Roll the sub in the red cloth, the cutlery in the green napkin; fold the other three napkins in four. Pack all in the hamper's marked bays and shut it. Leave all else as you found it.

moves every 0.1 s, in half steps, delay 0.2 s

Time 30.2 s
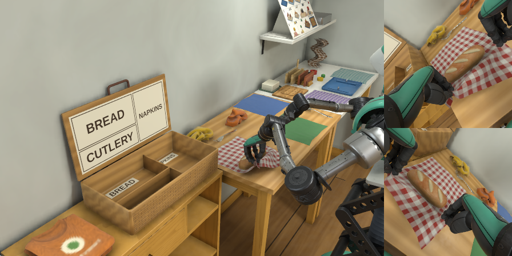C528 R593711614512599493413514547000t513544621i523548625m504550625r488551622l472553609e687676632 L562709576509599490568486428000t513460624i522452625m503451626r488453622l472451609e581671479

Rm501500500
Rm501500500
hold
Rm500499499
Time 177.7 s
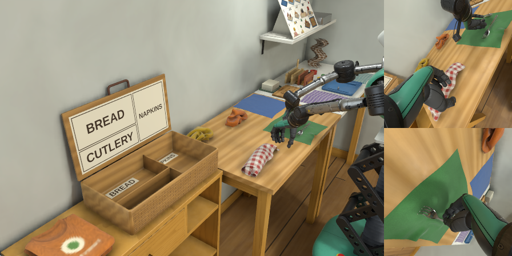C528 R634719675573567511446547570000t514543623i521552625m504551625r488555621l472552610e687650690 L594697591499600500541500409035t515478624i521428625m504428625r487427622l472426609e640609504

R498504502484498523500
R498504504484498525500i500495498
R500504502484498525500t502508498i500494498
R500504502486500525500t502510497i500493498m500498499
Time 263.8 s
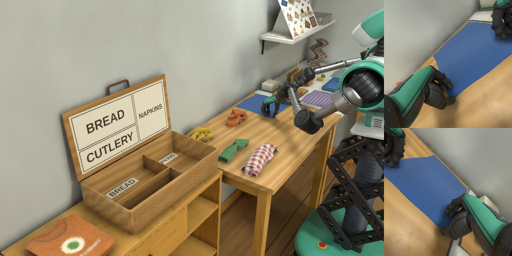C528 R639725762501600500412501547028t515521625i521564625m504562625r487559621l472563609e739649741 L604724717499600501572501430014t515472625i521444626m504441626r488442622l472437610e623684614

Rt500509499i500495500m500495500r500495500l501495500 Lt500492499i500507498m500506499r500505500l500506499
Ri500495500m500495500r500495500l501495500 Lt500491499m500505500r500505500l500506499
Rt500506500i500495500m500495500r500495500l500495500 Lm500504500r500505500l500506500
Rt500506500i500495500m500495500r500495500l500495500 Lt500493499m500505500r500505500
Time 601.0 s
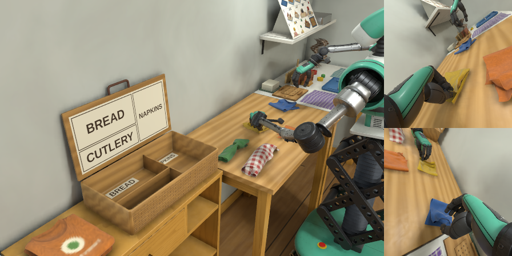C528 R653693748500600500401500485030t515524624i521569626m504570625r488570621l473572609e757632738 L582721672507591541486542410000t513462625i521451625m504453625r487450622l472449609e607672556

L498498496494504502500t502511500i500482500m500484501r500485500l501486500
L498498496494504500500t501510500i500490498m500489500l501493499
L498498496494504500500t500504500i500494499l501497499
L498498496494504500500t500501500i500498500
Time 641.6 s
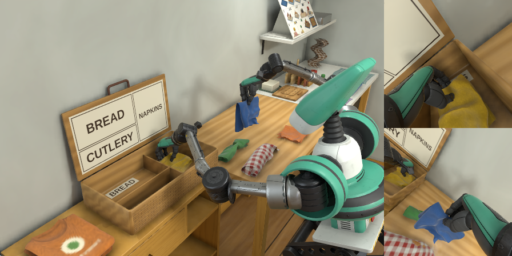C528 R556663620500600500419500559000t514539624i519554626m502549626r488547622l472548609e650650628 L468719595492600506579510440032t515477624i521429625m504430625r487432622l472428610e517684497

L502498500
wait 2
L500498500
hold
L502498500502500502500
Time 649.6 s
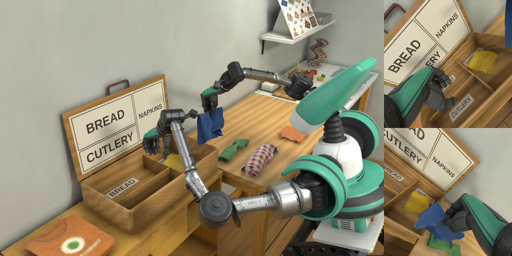C528 R508663588502600500421502561000t514539624i519554626m502549626r488547622l472548609e603639607 L463677532499600500559501419034t515478624i521429625m504429625r488428621l473426609e512673450

R447512460498500498500 L480498445500512500500
R453514465 L483500453500512500500
R464516473498500498500 L485500465500510500500
R473516482 L490498475500510500500
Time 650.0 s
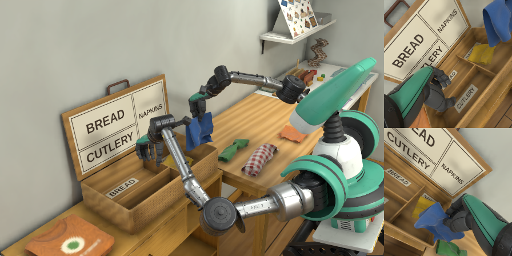C528 R499665581503600498421504561000t514539624i519554626m502549626r488547622l472548609e593640596 L460677522500600500553500415034t515478624i521429625m504429625r488428621l473426609e513673444

R483518491498500498500 L495498486
R490522499498500498500 L498498494
R494528502496500496500 L498500498
R496532502 L498498498
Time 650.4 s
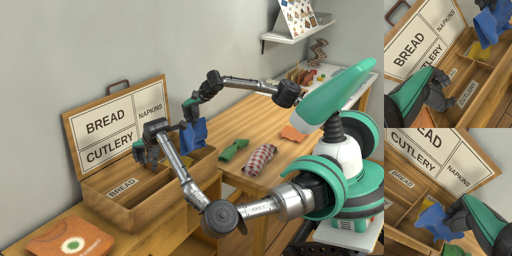C528 R494670578505600497421506561000t514539624i519554626m502549626r488547622l472548609e589642592 L458677519500600500549500413034t515478624i521429625m504429625r488428621l473426609e514673442

R496538500498500496500
R496540500498500496500 L500498498
R496546502498500496500e496514504 L500500498
R496548502498500496500 L500500498e502494494
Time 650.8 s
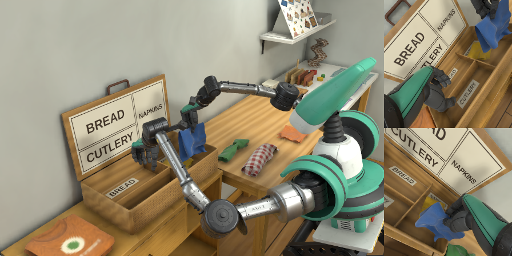C528 R493677578508600495421510560000t514539624i519554626m502549626r488547622l472548609e588646592 L458677518500600500549500413034t515478624i521429625m504429625r488428621l473426609e514673442

R498552502496502496500 L500500498e502492494
R498548500 Le502494496
R500534500498500498500
hold
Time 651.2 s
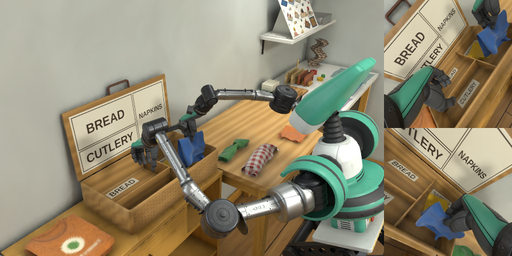C528 R493689579511599492422513561000t514539624i519554626m502549626r488547622l472548609e587649594 L457677518500600500549500413034t515478624i521429625m504429625r488428621l473426609e514672442

hold
hold
R502498500
hold
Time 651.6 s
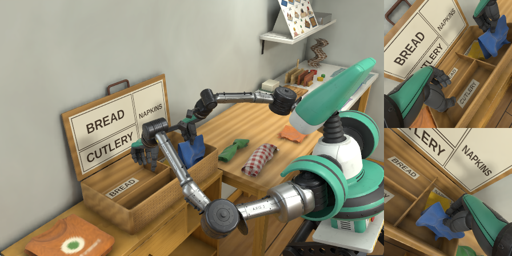C528 R493689579511599492421514560000t514539624i519554626m502549626r488547622l472548609e587650594 L457677518500600500549500413034t515478624i521429625m504429625r488428621l473426609e514672442

hold
hold
hold
hold
hold
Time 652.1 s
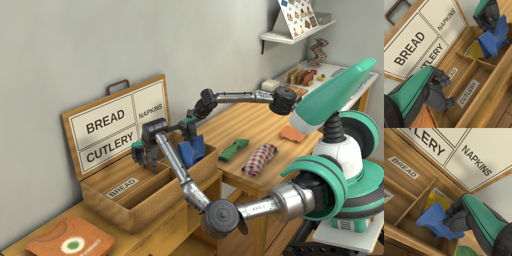C528 R493689579511599492421514560000t514539624i519554626m502549626r488547622l472548609e587650594 L457677518500600500549500413034t515478624i521429625m504429625r488428621l473426609e514672442

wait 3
R494510504
R487522509
R483530511
R485528511
R485526511
R485524513
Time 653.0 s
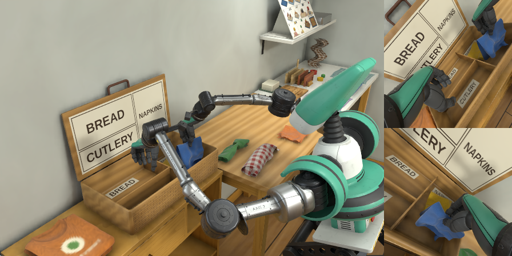C528 R490695581511599492421514560000t514539624i519554626m502549626r488547622l472548609e586653593 L457677518500600500549500413034t515478624i521429625m504429625r488428621l473426609e514672442

R485524511502500502500
R483524511502500504500
R483522511502500504500
R483522513502500504500
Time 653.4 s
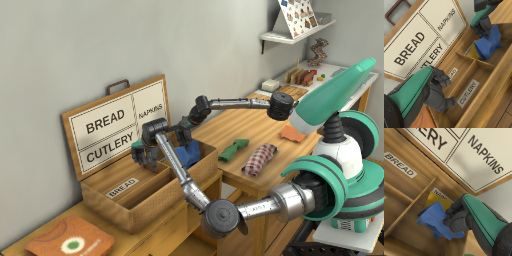C528 R487700583511599493421513560000t514539624i519554626m502549626r488547622l472548609e584656591 L457677518500600500549500413034t515478624i521429625m504429625r488428621l473426609e514672442

R483522513504500504500
R483520511504500506500
R485520511
R485520511502500506500
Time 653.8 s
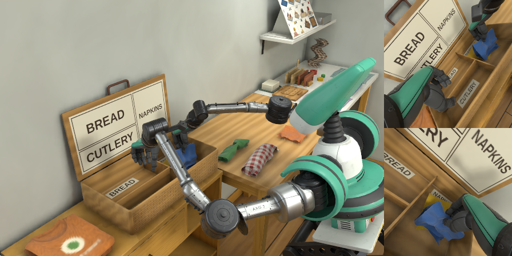C528 R483705586508600495421509560000t514539624i519554626m502549626r488547622l472548609e583659589 L457677518500600500549500413034t515478624i521429625m504429625r488428621l473426609e514672442

R485520511504500506500
R485518509505500508500
R487518509505500508500
R489518509505500508500
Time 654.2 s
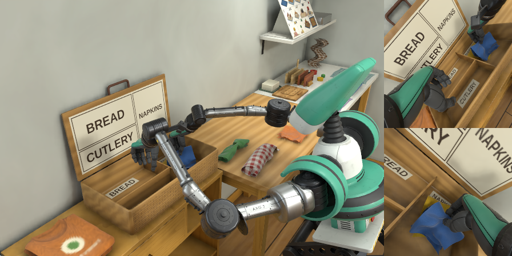C528 R479709589504600498421505561000t514539624i519554626m502549626r488547622l472548609e582662588 L457677518500600500549500413034t515478624i521429625m504429625r488428621l473426609e514672442

R489518509505500508500
R489518509505500508500
R488516507507500508500
R490516507504500506500
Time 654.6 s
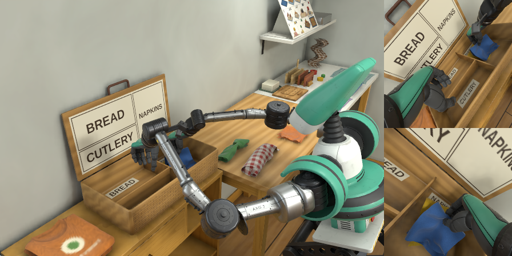C528 R477713591499600501420499561000t514539624i519554626m502549626r488547622l472548609e582664588 L457677518500600500549500413034t515478624i521429625m504429625r488428621l473426609e514672442

R492510503502500504500
hold
R500498500
hold
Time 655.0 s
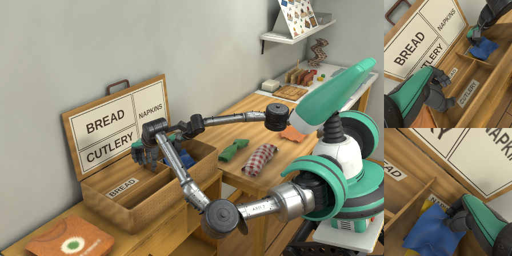C528 R475716592496600503421495561000t514539624i519554626m502549626r488547622l472548609e581666587 L457677518500600500549500413034t515478624i521429625m504429625r488428621l473426609e514672442

hold
R498502502502500502500
R496508502502500504500
R496510502502500504500
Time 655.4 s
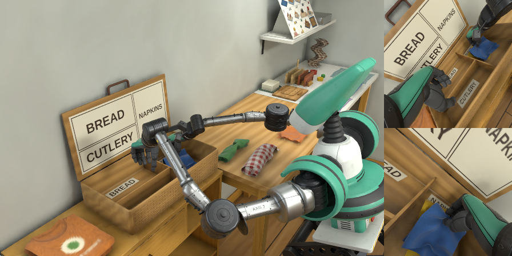C528 R475716592496600504421494561000t514539624i519554626m502549626r488547622l472548609e581666587 L457677518500600500549500413034t515478624i521429625m504429625r488428621l473426609e514672442

R498510502502500504500
R498506502
hold
hold
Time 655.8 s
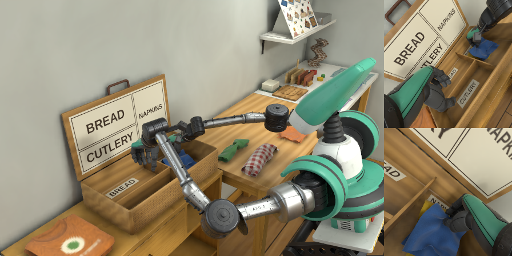C528 R474718593493600506421491560000t514539624i519554626m502549626r488547622l472548609e581667588 L457677518500600500549500413034t515478624i521429625m504429625r488428621l473426609e514672442

hold
Rt504529487r500501500l500501500
Rt503518492i501490496m502496497r499507501l499506501
Rt501498498i502506499m502511499r498516501l498516501
Rt501483500i502511499m501519499r499524501l500522500
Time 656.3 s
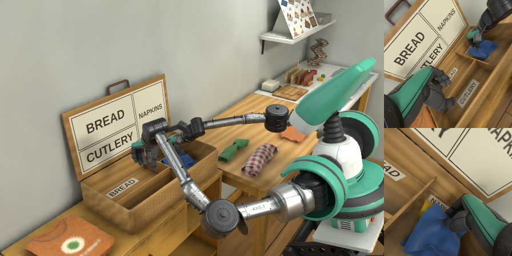C528 R474718593493600505421491560000t515540624i519555626m502551626r487551622l471553610e581667588 L457677518500600500549500413034t515478624i521429625m504429625r488428621l473426609e514672442

R500498500502500502500t500480501i501518499m501520499r501516500
Rm501513500r502508499l501508499
Rt500494500i500507500r501504499l501505499
R502498500t500499500
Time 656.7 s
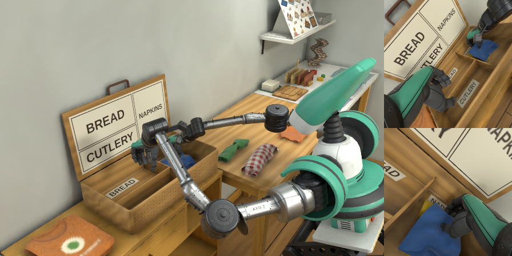C528 R474718593492599506421490560035t515521624i521572625m504572625r488570622l472572610e581667588 L457677518500600500549500413034t515478624i521429625m504429625r488428621l473426609e514672442

hold
R500496500
hold
R500498500
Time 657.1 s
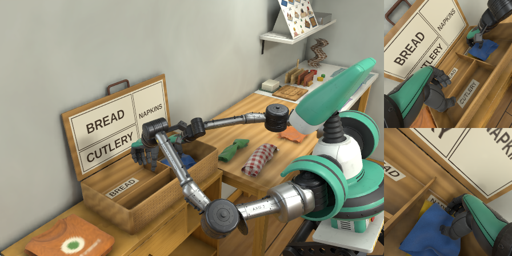C528 R474718593492599506421490560036t515521624i521572625m504573625r488573622l472575609e582667588 L457677518500600500549500413034t515478624i521429625m504429625r488428621l473426609e514672442

hold
R502496500
R504480498
R506464496
R506456496500502498500
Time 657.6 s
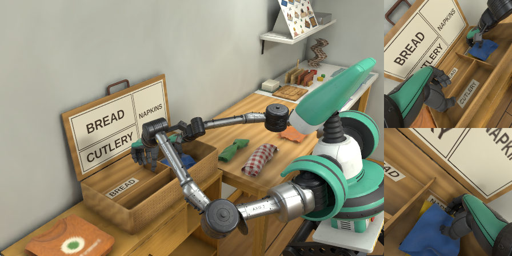C528 R474715592492599506421490560036t515521624i521572625m504573625r488573622l472575609e582666588 L457677518500600500549500413034t515478624i521429625m504429625r488428621l473426609e514672442

R508456497498502496500
R508456495498500496500
R506458498
R504472498
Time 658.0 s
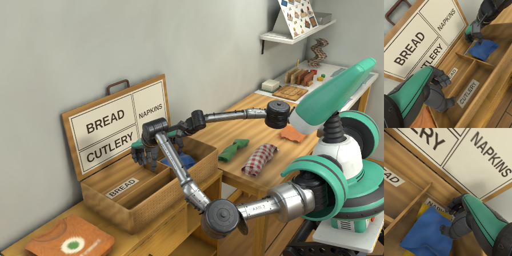C528 R475707592494600505421492561036t515521624i521572625m504573625r488573622l472575609e582662589 L457677518500600500549500413034t515478624i521429625m504429625r488428621l473426609e514672442

hold
hold
hold
R510468497498502498500t500497500i500503500m500503500r500503500l500503500 Lt500506500i500494500m500494500r500494500l500494500
R518438495498504498500 L502498500500498500500t500511500i500488500m500488500r500489500l501491500
